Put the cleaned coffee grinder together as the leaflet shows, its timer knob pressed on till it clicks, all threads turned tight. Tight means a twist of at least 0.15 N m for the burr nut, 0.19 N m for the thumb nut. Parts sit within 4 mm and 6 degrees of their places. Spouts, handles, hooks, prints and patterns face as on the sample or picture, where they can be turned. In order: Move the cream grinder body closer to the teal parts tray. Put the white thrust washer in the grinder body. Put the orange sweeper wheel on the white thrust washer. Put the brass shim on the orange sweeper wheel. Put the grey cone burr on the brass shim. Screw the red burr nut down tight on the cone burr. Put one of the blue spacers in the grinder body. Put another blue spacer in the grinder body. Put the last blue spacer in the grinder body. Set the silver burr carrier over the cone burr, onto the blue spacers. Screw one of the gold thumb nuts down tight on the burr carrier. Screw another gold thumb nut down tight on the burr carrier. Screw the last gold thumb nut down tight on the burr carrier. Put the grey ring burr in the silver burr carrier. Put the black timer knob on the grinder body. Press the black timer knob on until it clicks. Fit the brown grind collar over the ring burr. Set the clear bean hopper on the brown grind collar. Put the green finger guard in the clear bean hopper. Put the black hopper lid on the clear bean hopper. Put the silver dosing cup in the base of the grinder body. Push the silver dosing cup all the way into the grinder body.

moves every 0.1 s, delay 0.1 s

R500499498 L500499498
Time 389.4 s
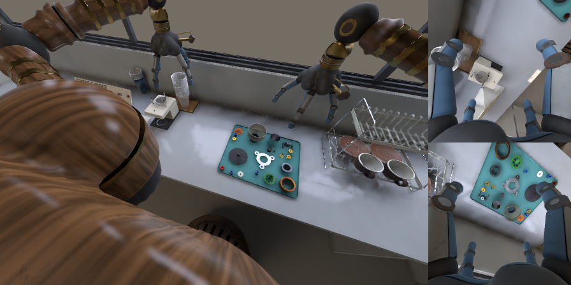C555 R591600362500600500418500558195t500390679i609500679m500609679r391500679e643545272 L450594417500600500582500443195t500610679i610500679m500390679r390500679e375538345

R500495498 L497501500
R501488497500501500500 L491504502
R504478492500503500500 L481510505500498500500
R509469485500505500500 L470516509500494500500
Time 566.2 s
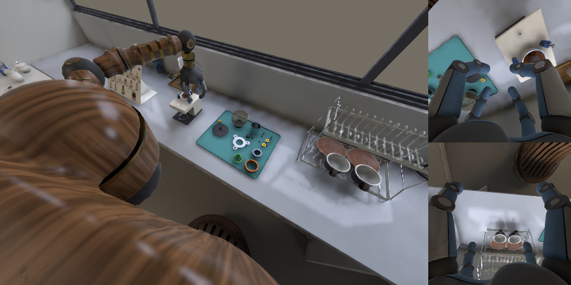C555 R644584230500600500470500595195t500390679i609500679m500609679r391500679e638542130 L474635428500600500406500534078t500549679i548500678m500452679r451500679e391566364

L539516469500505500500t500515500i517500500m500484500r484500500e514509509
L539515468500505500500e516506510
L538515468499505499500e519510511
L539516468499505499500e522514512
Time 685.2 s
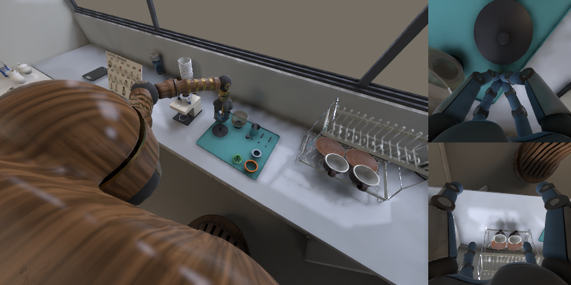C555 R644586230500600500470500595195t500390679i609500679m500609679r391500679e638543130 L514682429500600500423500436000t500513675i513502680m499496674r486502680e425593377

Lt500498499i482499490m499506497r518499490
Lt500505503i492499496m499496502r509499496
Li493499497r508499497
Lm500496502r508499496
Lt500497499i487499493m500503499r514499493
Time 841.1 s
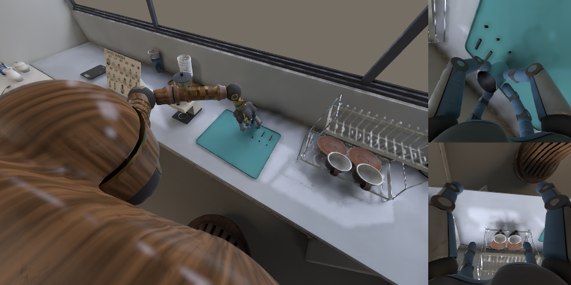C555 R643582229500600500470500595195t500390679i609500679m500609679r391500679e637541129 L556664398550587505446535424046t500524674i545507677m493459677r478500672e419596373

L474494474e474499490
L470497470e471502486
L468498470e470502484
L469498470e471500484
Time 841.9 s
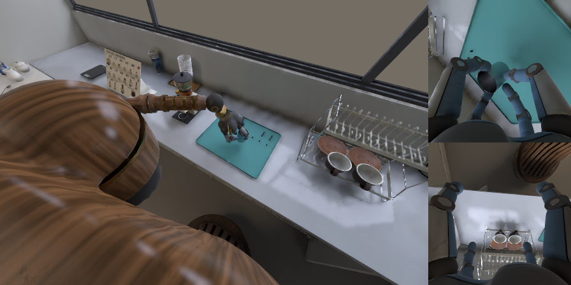C555 R644581230500600500470500595195t500390679i609500679m500609679r391500679e638541130 L534662375550586505446536424046t500524674i545507677m493459677r478500672e396597360

hold
L498499498
hold
hold
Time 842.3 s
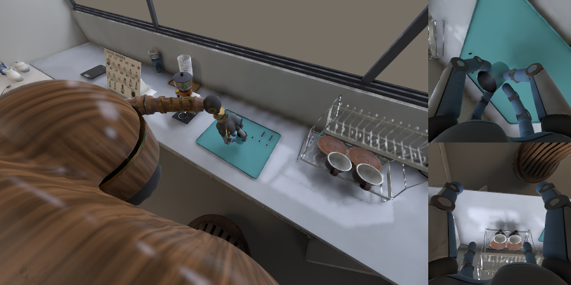C555 R644581230500600500470500595195t500390679i609500679m500609679r391500679e638541130 L533662374550587505446536424046t500524674i545507677m493459677r478500672e394597359

hold
B499504502
B495515505
B490529510
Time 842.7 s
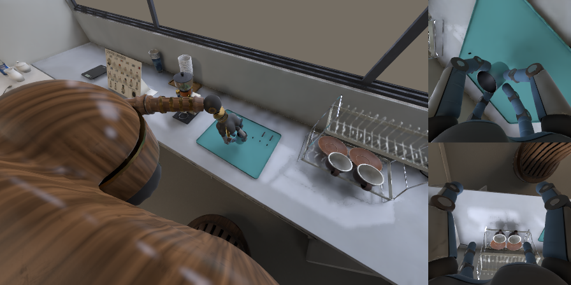C555 R643582230499600500470500595195t500390679i609500679m500609679r391500679e635541131 L532662374549587505445535424046t500524674i545507677m493459677r478500672e392597360

B486542514
B484550518
B483554519
B483552518
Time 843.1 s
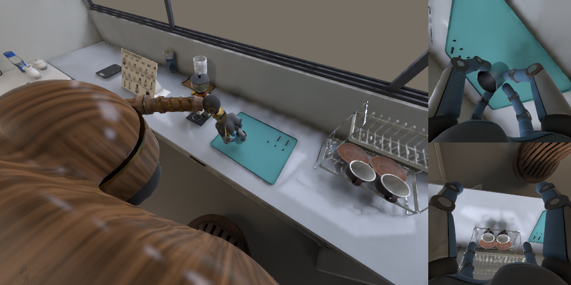C555 R643581230500600500470500595195t500390679i609500679m500609679r391500679e638540130 L532662374550587505446535424046t500524674i545507677m493459677r478500672e394597359

B485545515
B488534512
B493521508
hold
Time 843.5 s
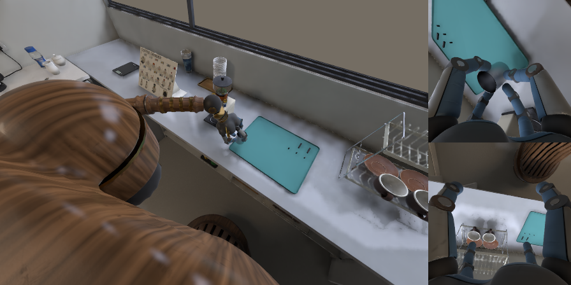C555 R644581229500600500470500595195t500390679i609500679m500609679r391500679e640541129 L534662374550586504446536424046t500524674i545507677m493459677r478500672e397597359

hold
B500500501
hold
B499503501
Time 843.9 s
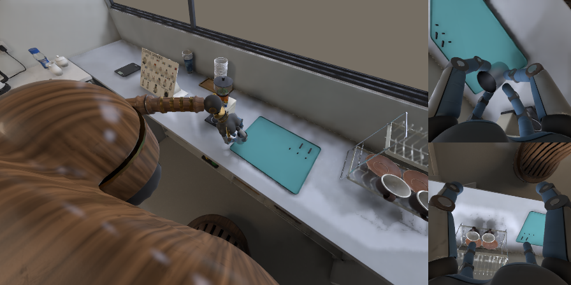C555 R643582230500600500470500595195t500390679i609500679m500609679r391500679e636541130 L532662374549587505445535424046t500524674i545507677m493459677r478500672e393597360

B499504501
B499504501
B499504501
B498505501
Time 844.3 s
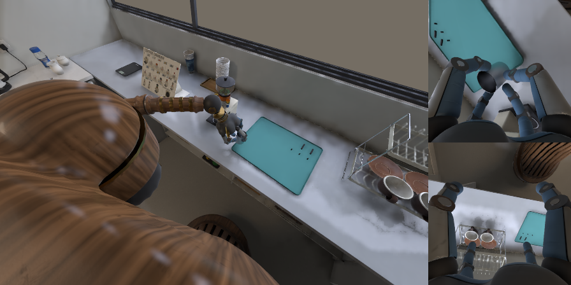C555 R644581230500600500470500595195t500390679i609500679m500609679r391500679e638541130 L533662374550587505446535424046t500524674i545507677m493459677r478500672e395597359

B498505502
B498505502
B498506502
B498506502
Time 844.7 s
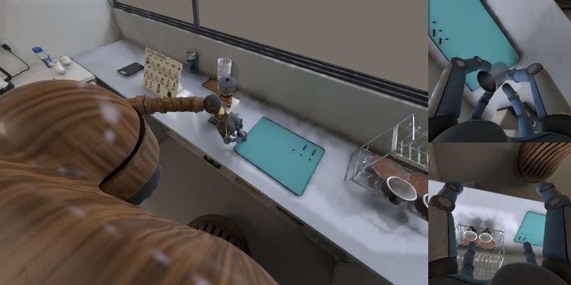C555 R644581230500600500470500595195t500390679i609500679m500609679r391500679e637541130 L533662374550587505445535424046t500524674i545507677m493459677r478500672e394597360

B498507502
B498507503
B498508503
B498508503
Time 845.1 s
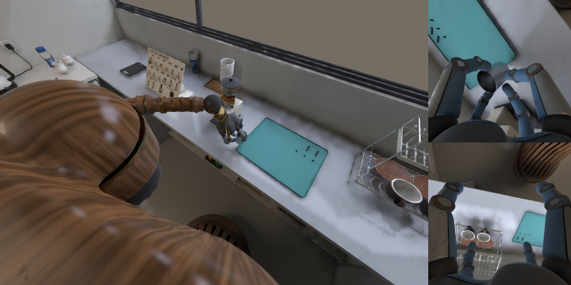C555 R644581230500600500470500595195t500390679i609500679m500609679r391500679e637541130 L533662374550587505445535424046t500524674i545507677m493459677r478500672e394597359

B497508503
B497509503
B497509503
B497509503
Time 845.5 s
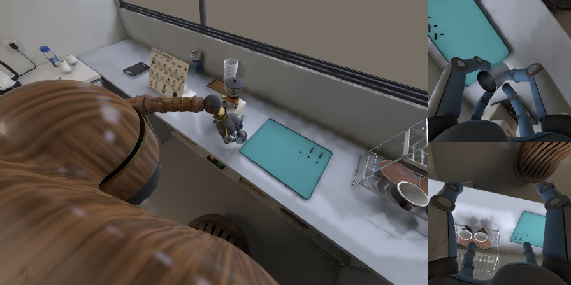C555 R644581230500600500470500595195t500390679i609500679m500609679r391500679e637541130 L533662374550587505445535424046t500524674i545507677m493459677r478500672e394597360

B497509503
B497510503
B497510504
B497510504
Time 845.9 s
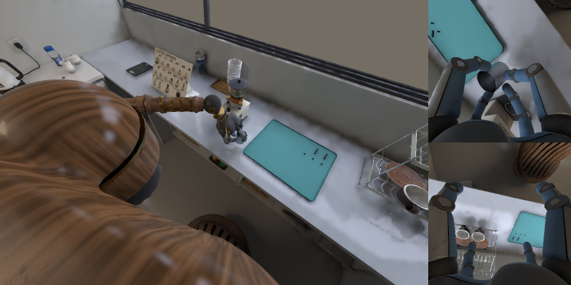C555 R644581230500600500470500595195t500390679i609500679m500609679r391500679e637541130 L533662374550587505445535424046t500524674i545507677m493459677r478500672e394597360

B497510504
B497511503
B496511503
B496510504
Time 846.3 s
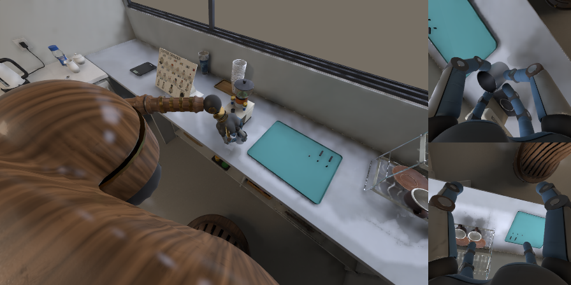C555 R644581230500600500470500595195t500390679i609500679m500609679r391500679e637541130 L533662374550587505445535424046t500524674i545507677m493459677r478500672e394597359

B497510504
B497510504
B497510503
B497510503
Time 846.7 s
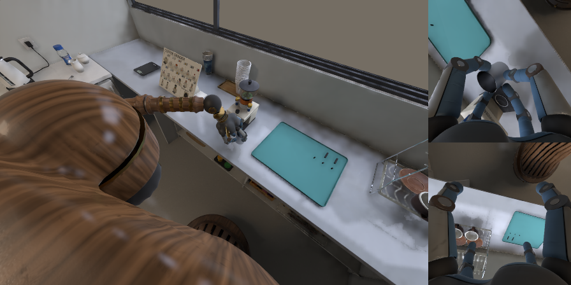C555 R644581230500600500470500595195t500390679i609500679m500609679r391500679e638541130 L533662374550587505445535424046t500524674i545507677m493459677r478500672e394597359

B497510503
B497509504
B497509504
B500498499
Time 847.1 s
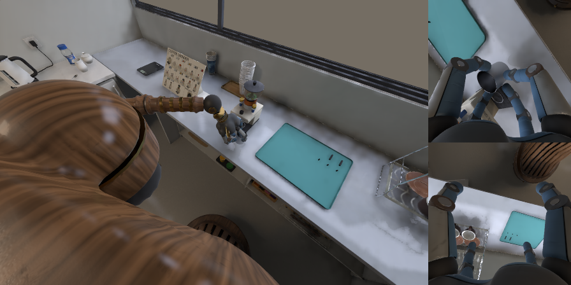C555 R643581229500600500470500595195t500390679i609500679m500609679r391500679e637541130 L533662374550587505445535424046t500524674i545507677m493459677r478500672e394597359

hold
hold
hold
hold
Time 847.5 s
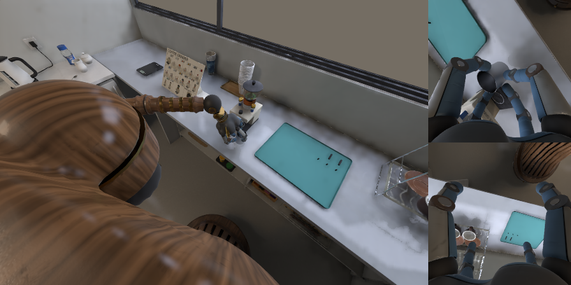C555 R643582230500600500470500595195t500390679i609500679m500609679r391500679e637541130 L533662374550587505445535424046t500524674i545507677m493459677r478500672e394597360

hold
hold
hold
hold
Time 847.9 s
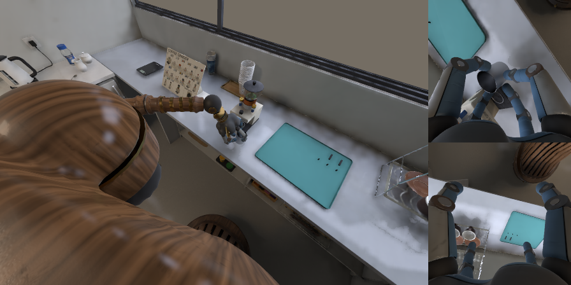C555 R644581230500600500470500595195t500390679i609500679m500609679r391500679e638541130 L533662374550587505446535424046t500524674i545507677m493459677r478500672e394597359

hold
hold
hold
hold
hold
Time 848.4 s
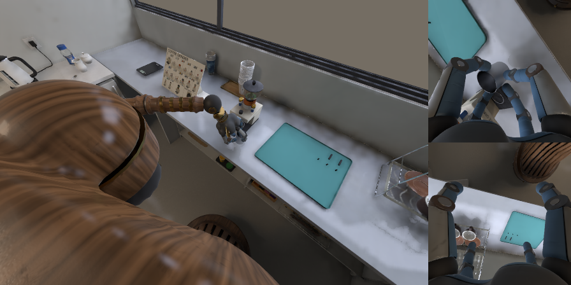C555 R644581230500600500470500595195t500390679i609500679m500609679r391500679e638541130 L533662374550587505445535424046t500524674i545507677m493459677r478500672e394597359

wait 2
B500498499
B501496499
B502495498
B502496499
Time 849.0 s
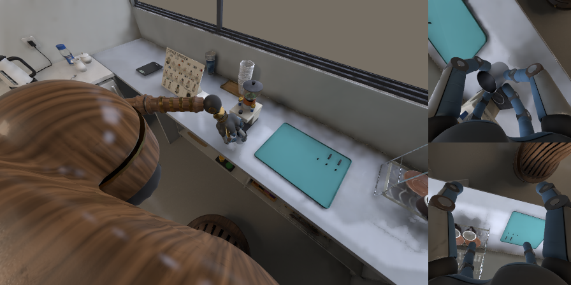C555 R644581230500600500470500595195t500390679i609500679m500609679r391500679e638541130 L533662374550587505446535424046t500524674i545507677m493459677r478500672e395597360

B499501501
hold
hold
hold
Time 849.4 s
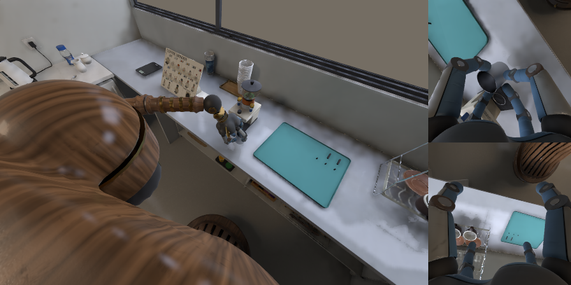C555 R643581230500600500470500595195t500390679i609500679m500609679r391500679e637541130 L533662374550587505445535424046t500524674i545507677m493459677r478500672e394597359

hold
hold
hold
hold
